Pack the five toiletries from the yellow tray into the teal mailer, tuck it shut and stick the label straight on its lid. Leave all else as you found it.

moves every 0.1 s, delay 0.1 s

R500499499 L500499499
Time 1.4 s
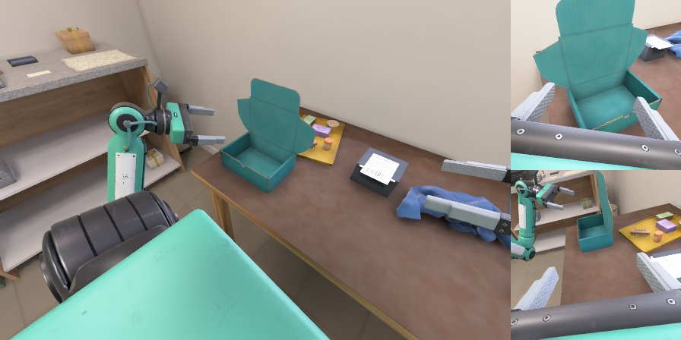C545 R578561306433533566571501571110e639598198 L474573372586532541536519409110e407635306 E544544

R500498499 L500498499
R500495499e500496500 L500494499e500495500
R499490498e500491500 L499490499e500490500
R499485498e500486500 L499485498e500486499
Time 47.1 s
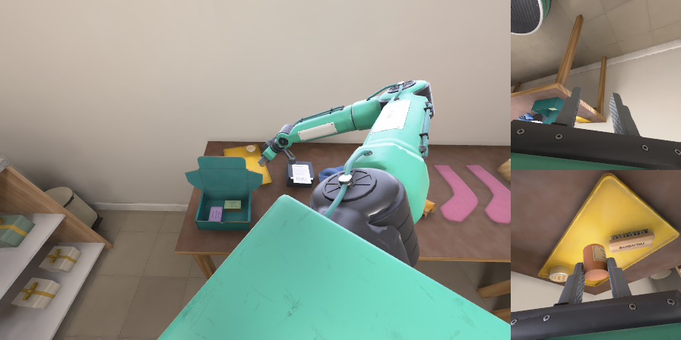C546 R509661417457586526448500415031e596557361 L328626261534582546420500559040e369596166 E448546

R520505449500507500500
R519504445500510500500
R514499445500514500500
R507493447500518500500
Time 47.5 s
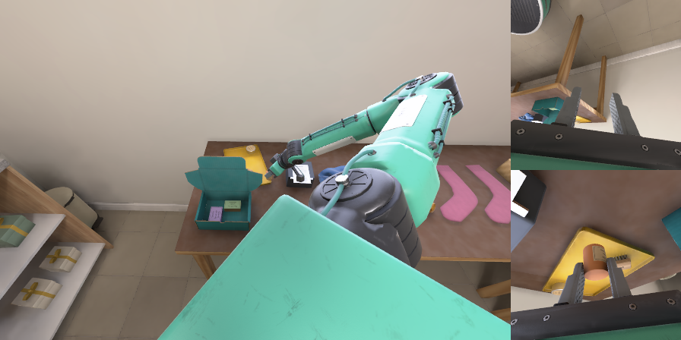C546 R517663396460587530439500421031e603551355 L328626262534582546420500559040e369596166 E448546

R494485452500522500500
R481480458500524500500
R468481466500524500500
R459484471500524501500
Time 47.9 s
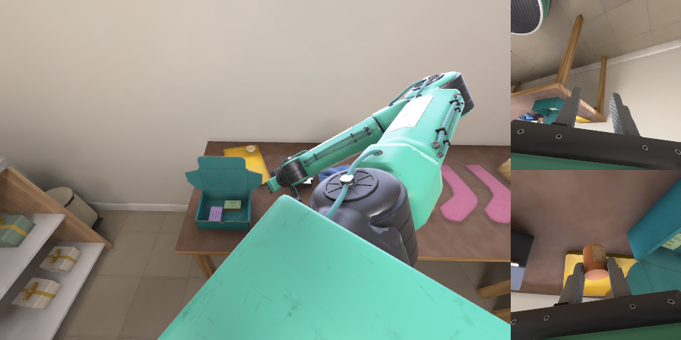C546 R515657375472587541417500444031e604552354 L328626262534582546420500559040e369596167 E448546

R453491475500524500500e442537540
R451499477500523500500e427538540
R452504480500522500500
R457507481500520500500
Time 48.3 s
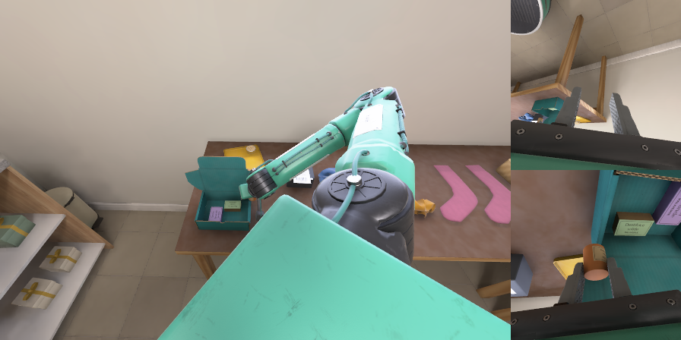C546 R495654363488587548403499476031e580567370 L328627262534582546420500559040e369596167 E448546

R468507485500515500500
R480505490500510500500
R491502495
hold
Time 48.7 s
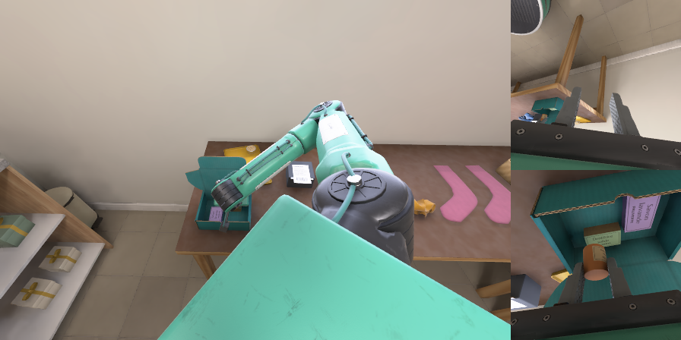C546 R481657357500587550400500500031e557579376 L328627261534582546420500559040e370596166 E448546

hold
hold
hold
hold
R501500500
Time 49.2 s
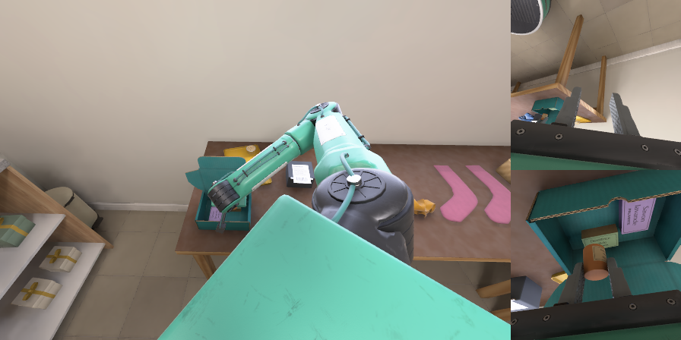C546 R480657357500587550400500501031e555579376 L328627261534582546420500559040e370596166 E448546

R501500501
hold
hold
hold
R501507499
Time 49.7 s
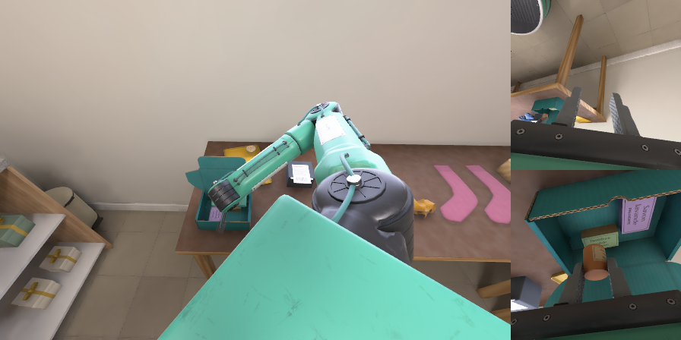C546 R480657357500587550400500501031e555579376 L328627261534582546420500559040e370596166 E448546

R501516499
R501525499e491511498
R501531499e490512498
R501530499e491512498
